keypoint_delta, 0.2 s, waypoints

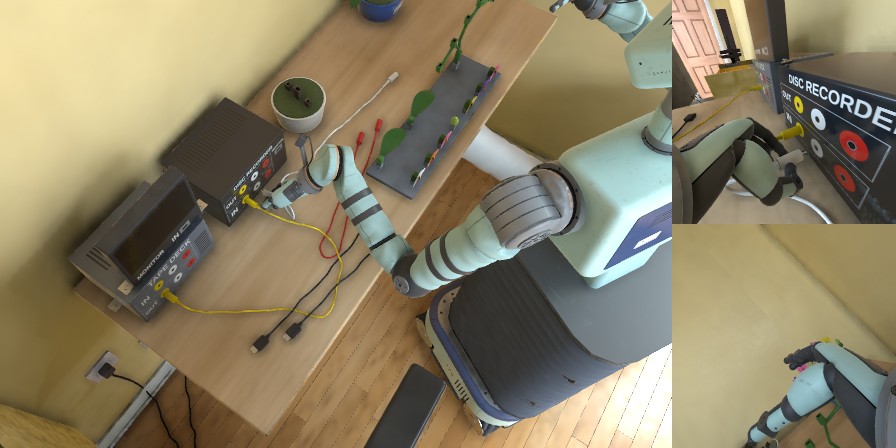R 439 857 992, -92 -12 -37, -35 -19 92, 81, tips 13 -10 103, 18 89 104, 3 90 105. L -155 1155 655, -49 79 36, 60 1 80, 4, tips 16 -26 91, 15 -48 92, 6 -37 53. Base. Camera 1182, 0 89 45, 100 0 0

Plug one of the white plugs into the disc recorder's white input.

R500500501 L498501501494497500499497508t501495498i501505497m500500500 B500500500
